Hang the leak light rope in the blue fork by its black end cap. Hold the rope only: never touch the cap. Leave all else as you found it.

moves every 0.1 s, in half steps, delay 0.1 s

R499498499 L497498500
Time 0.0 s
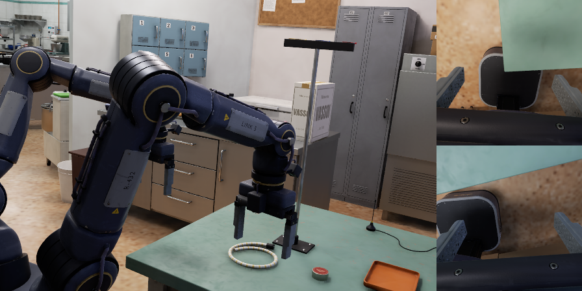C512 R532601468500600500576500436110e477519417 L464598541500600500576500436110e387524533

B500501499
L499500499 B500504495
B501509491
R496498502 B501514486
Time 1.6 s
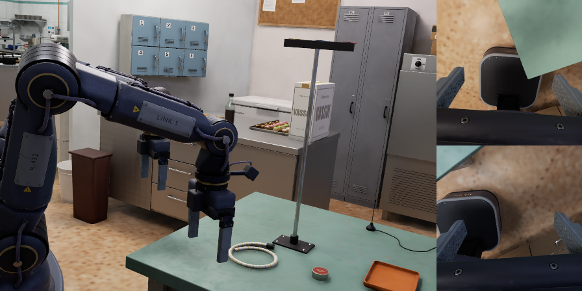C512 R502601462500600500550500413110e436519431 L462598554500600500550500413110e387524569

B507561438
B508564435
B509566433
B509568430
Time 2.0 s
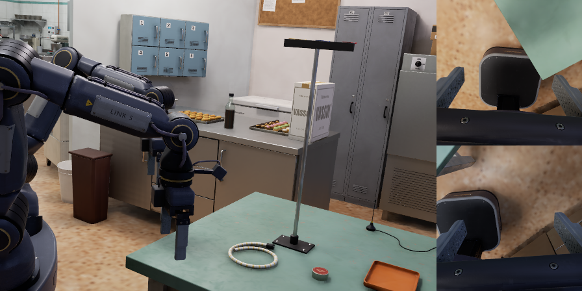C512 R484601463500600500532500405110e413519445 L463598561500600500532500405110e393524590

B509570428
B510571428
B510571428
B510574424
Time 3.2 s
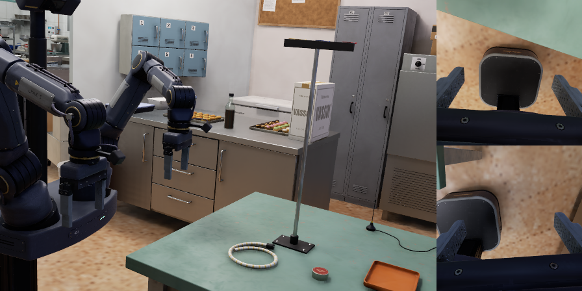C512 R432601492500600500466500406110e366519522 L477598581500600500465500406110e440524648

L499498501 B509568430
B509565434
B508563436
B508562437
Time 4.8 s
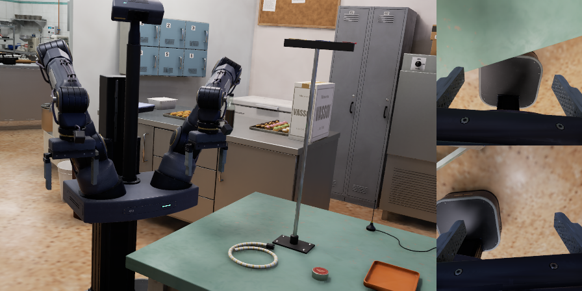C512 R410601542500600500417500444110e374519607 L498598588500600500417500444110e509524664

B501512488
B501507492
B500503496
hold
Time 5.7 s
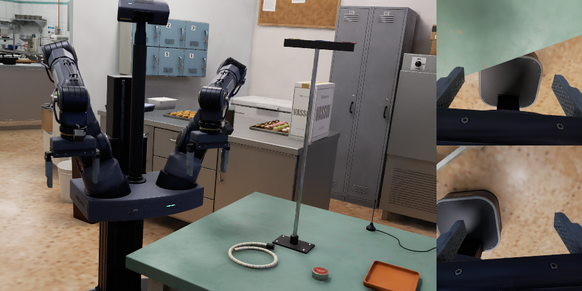C512 R409601545500600500416500446110e377519612 L499598588500600500416500446110e514524663

L545502473500482500460
L563504463500474500460
L578510453500464500460
L588518445499456499462
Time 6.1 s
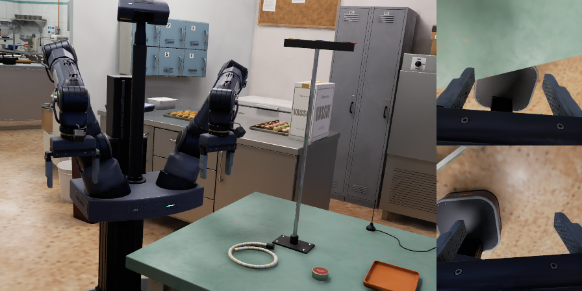C512 R409601545500600500416500446110e377519612 L508599582500600500423500436078e516526659

L589528444499452499500
L585538446500448500500
L581554450499444499500
L570566456499444499500
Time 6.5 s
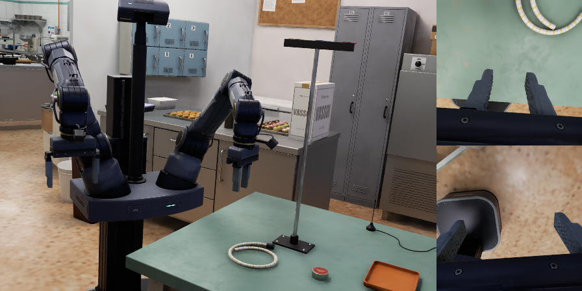C512 R409601545500600500416500446110e377519612 L528605569500600501451501413040e519535646

L553568468499448499500
L538564478499454499500
L522548488497468500500
L511532494497482500500
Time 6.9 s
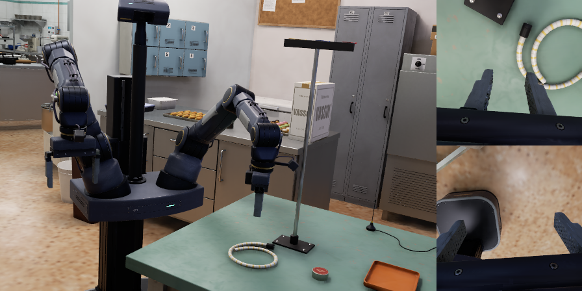C512 R409601545500600500416500446110e377519613 L540620561500600501489501401040e521546636

L504516498499490499500
hold
hold
hold
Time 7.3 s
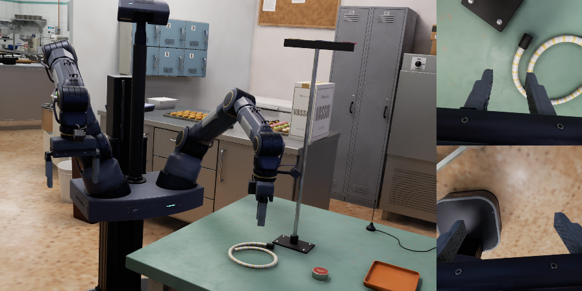C512 R409601545500600500416500446110e377519613 L541624560500600500498500400040e522548634

hold
hold
L500496503
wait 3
L497506500500500500478
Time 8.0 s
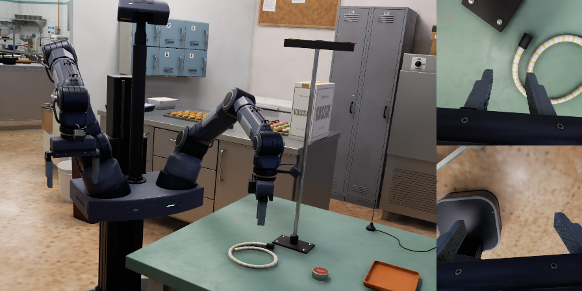C512 R409601545500600500416500446110e377519612 L541624560500600500498500400040e522548635

L494516497
L490532493
L487542490500498500500
L490548493
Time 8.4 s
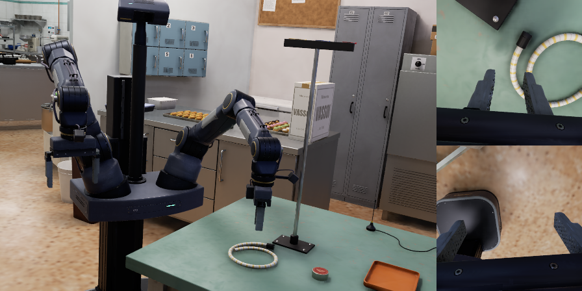C512 R409601545500600500416500446110e377519612 L539631558500600500498500400020e522551632

L494546494500498500500
L499542499e508522491
L500532500e511518494
L499522501
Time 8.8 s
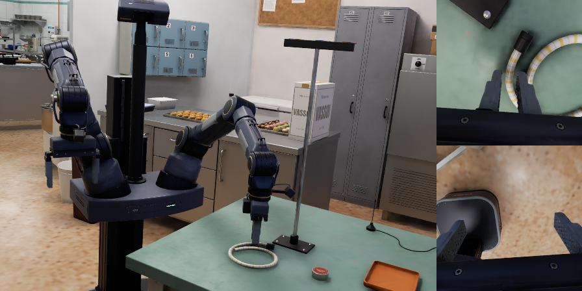C512 R409601545500600500416500446110e377519612 L539639557500600501499501400018e522554630

L499514501
hold
hold
hold
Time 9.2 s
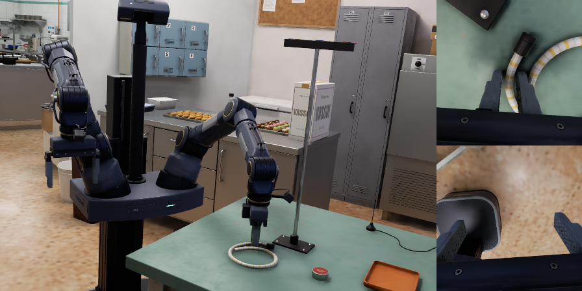C512 R409601545500600500416500446110e377518612 L539642557500600500499500400018e523556629

L499498501499500501489
hold
hold
hold
hold
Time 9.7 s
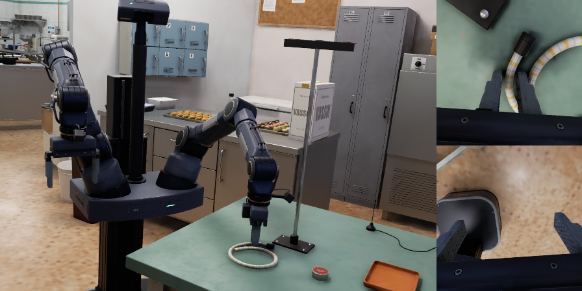C512 R409601545500600500416500446110e377518612 L538642557500600500499500400014e523555629

hold
L500494503
L499484504
L493466507
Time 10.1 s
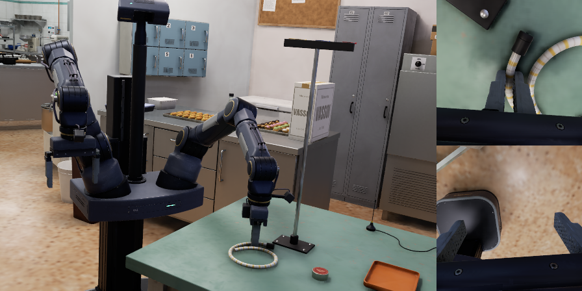C512 R409601545500600500416500446110e377518612 L538641557500600500499500400009e523555630

L490450510499500499500
L483434515494506500500
L479420519489512500500
L475404526482520502500
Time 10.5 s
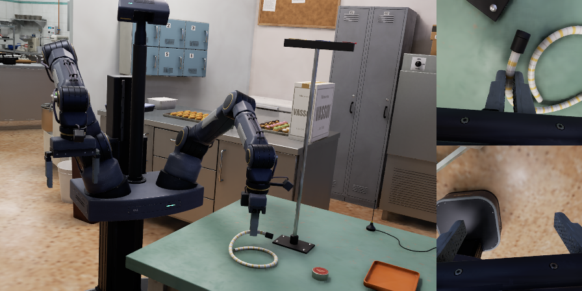C512 R409601545500600500416500446110e377518612 L536631559500600498497498400009e522548634

L470392535477526501500
L471386542473528499500
L471386547469532498500
L477386553466534495500
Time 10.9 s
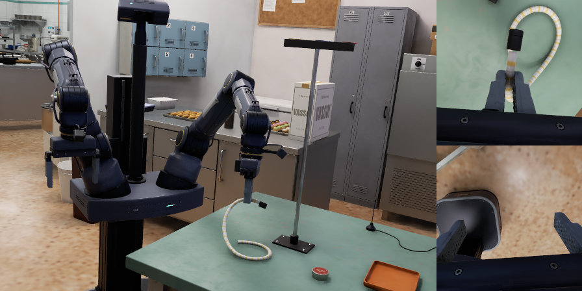C512 R409601545500600500416500446110e377518612 L530608566498598481479481404009e521532653

L480384556464536494500
L487382560462538488500
L496384562459538485500
L507388562459538483500
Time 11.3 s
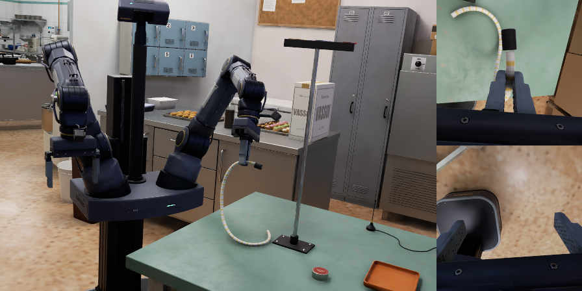C512 R409601545500600500416500446110e377518612 L526580580495588452450456425009e516520688

L519384562456538480500
L528386560454536476500
L540390557453534471500
L552392552453530469500
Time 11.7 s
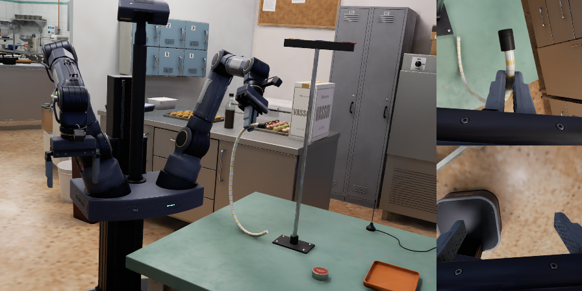C512 R409601545500600500416500446110e377518612 L531555593491568427425447460009e503517709

L562392548454526467500
L573396542454524464500
L583400535452522463500
L590404525454516464500
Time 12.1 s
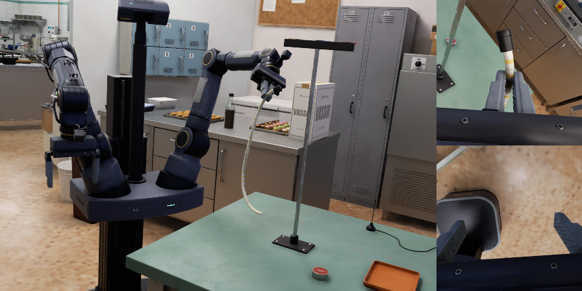C512 R409601545500600500416500446110e377518612 L543535602489544411410458490009e499517713

L598406516457512464500
L601412505458508466500
L603416493460506467500
L597426479467504474500
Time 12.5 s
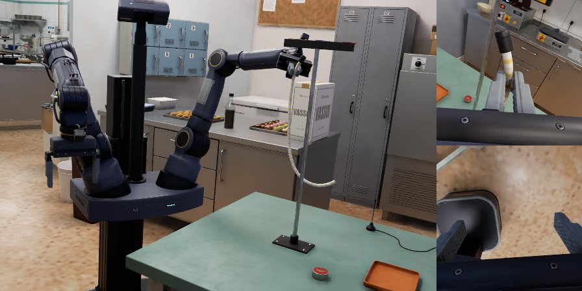C512 R409601545500600500416500446110e377518612 L564515605488516402402483509009e507518705

L583442468478502482500
L567454462487500490500
L549466461
L532476464
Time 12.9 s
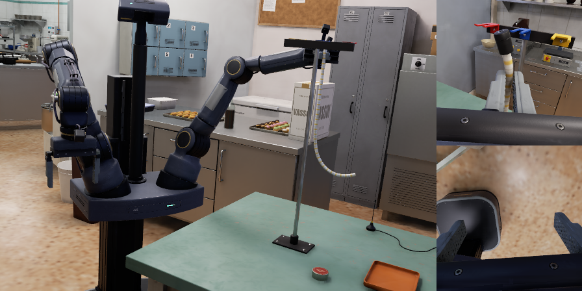C512 R409601545500600500416500446110e377518612 L584500598487501401401500513009e526525687

L518484473
L508490483
hold
hold
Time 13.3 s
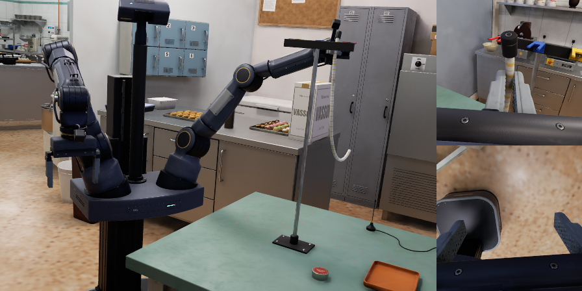C512 R409601545500600500416500446110e377518612 L588498593487501401401500513009e531529681

hold
L499498501499500499500
hold
hold
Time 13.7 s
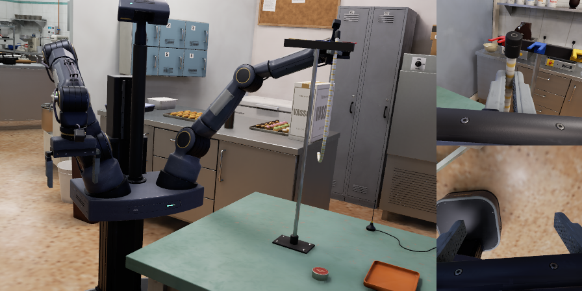C512 R409601545500600500416500446110e377518612 L588497593487500401401500513009e531529681

hold
hold
hold
hold
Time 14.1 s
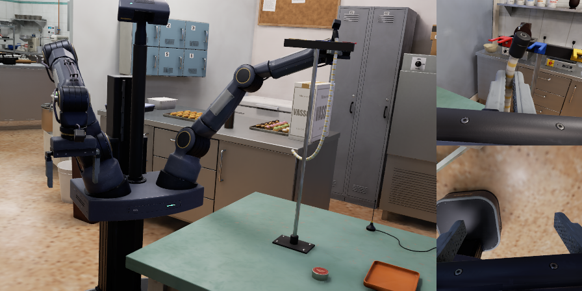C512 R409601545500600500416500446110e377518612 L588498592487500401401500513009e531529681

hold
hold
hold
hold
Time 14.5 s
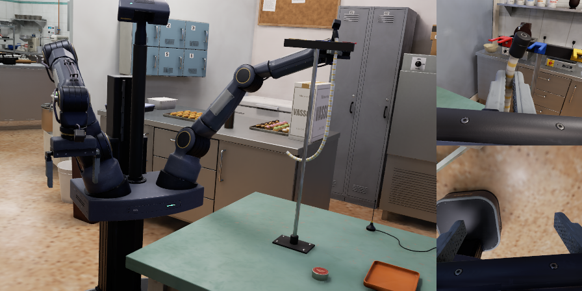C512 R409601545500600500416500446110e377518612 L588498592487500401401500513009e531529681

hold
hold
hold
hold
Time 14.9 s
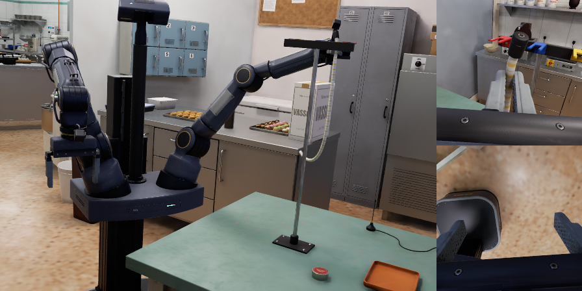C512 R409601545500600500416500446110e377518612 L588498592487500401401500513009e531529681

hold
hold
hold
hold
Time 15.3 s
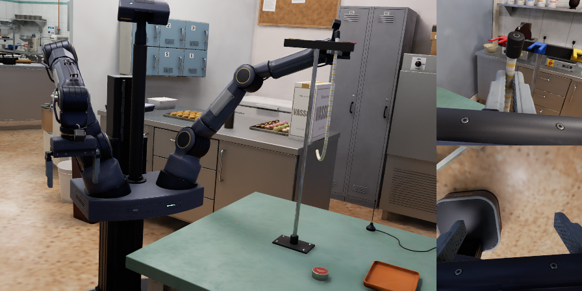C512 R409601545500600500416500446110e377518612 L588498592487500401401500513009e531529681

hold
hold
hold
hold
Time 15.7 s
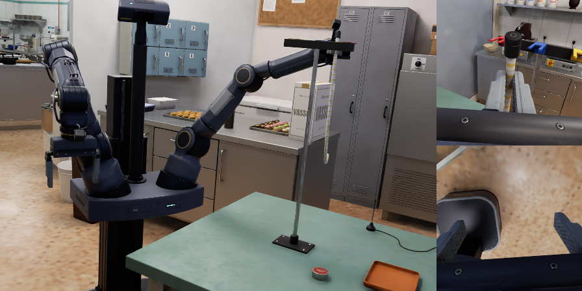C512 R409601545500600500416500446110e377518612 L588498592487500401401500513009e531529681

hold
hold
hold
hold
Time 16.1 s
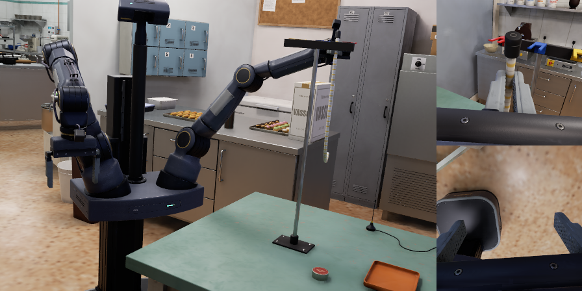C512 R409601545500600500416500446110e377518612 L588498592487500401401500513009e531529681

hold
hold
hold
hold
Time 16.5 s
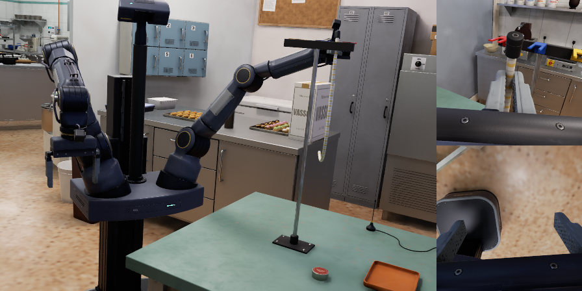C512 R409601545500600500416500446110e377518612 L588498592487500401401500513009e531529681

hold
hold
hold
hold
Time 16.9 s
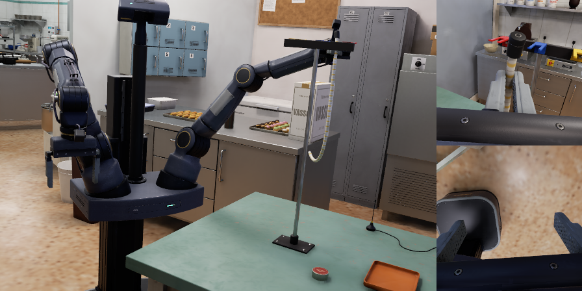C512 R409601545500600500416500446110e377518612 L588498592487500401401500513009e531529681

hold
hold
hold
hold
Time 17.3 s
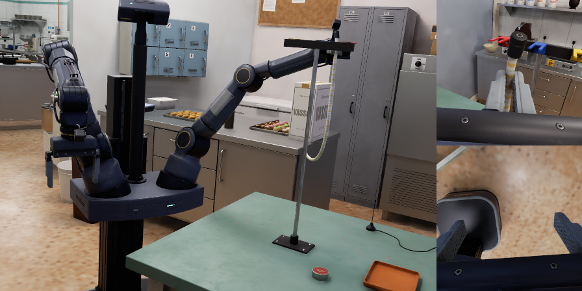C512 R409601545500600500416500446110e377518612 L588498592487500401401500513009e531529681

L493498496
L487496490
L478494479
L474496470
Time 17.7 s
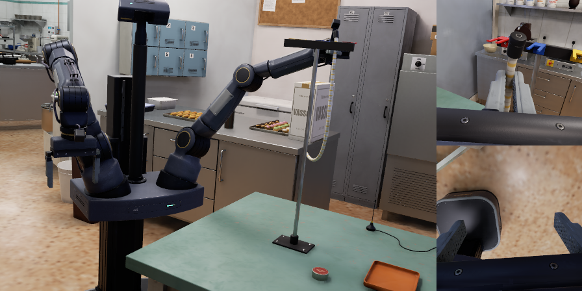C512 R409601545500600500416500446110e377518612 L587497591487500401401500513009e529528681

L466496460
L465496456
L469494463500498500500
L477496469
